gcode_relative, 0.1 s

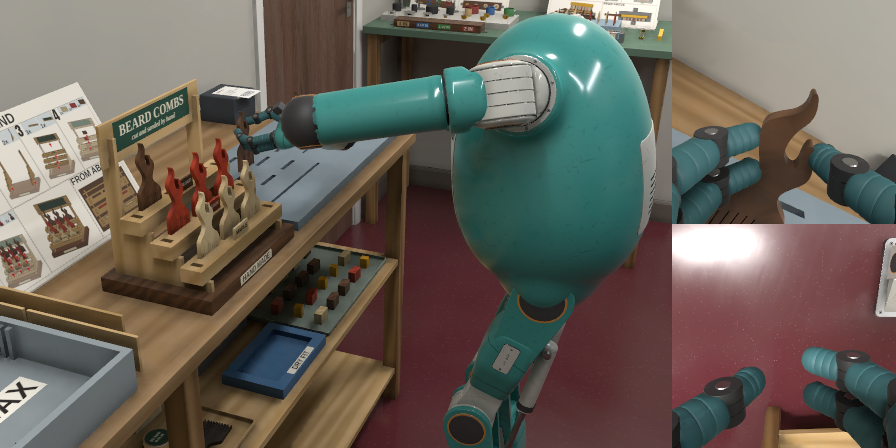R 19 -390 492, 2 -1 -100, 0 100 -1, 21, tips 0 -20 146, 12 18 146, -12 18 146. L 614 29 997, 99 -7 -11, 0 -87 49, 26, tips 0 22 145, 12 -20 146, -12 -20 146. Base. Camera -241 1543 1586, 35 -83 -43, -92 -39 -1

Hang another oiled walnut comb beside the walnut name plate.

T1 G91 G1 X0.0 Y0.0 Z0.0 A0.0 B0.0 C0.0 S21.2
T2 G91 G1 X-11.3 Y6.0 Z19.1 A0.0 B-0.2 C0.2 S10.5
